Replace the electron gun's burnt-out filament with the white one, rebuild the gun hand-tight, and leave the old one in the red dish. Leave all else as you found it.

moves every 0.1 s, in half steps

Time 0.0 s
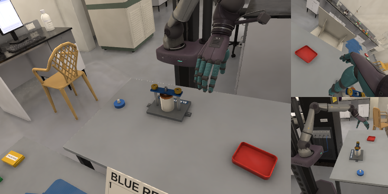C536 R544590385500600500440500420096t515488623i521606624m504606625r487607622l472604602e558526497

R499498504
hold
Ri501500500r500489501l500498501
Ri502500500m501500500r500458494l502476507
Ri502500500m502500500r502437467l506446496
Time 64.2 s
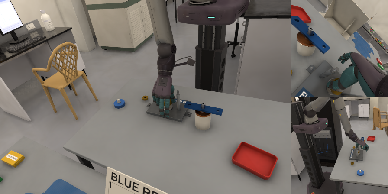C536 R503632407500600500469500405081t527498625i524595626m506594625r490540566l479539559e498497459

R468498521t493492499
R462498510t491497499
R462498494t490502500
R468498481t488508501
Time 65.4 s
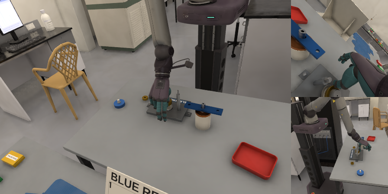C536 R501632401500600499469499405066t512513625i524595626m506594625r490540566l479539559e499497458

R523502536t510488500
R510504542t506484499
R494502542t500482499
R480502537t494483498
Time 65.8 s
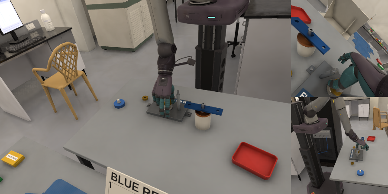C536 R504632406500600500469500405075t527504625i524595626m506594625r490540566l479539559e499497459

R468500525t492486498
R462500512t490493499
R471498504t489499500
Rt487505501
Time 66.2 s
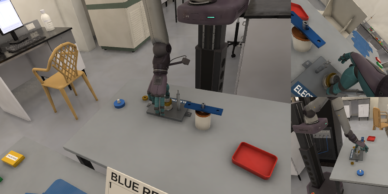C536 R498632409500600500468500405093t520487622i524595626m506594625r490540566l479539559e496497463

Rt487509501
R496498497t491511501
Rt496512501
Rt500511501
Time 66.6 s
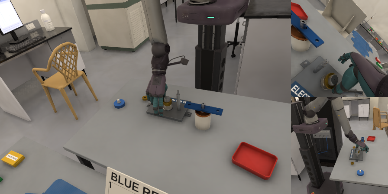C536 R497632409500600500469500405083t507496623i524595626m506594625r490540566l479539559e495497464

R499498496t504509501
R492498487t506507501
R489498476t508506502
R495498467t510506502
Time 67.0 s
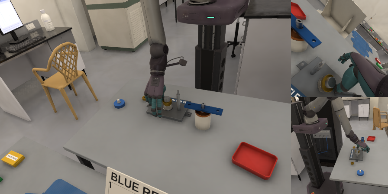C536 R495632407500600500469500405080t507500623i524595626m506594625r490540566l479539559e495498464

R507498465t511505502
R521498469t512505501
R532500479t512502501
R540500492t513499501
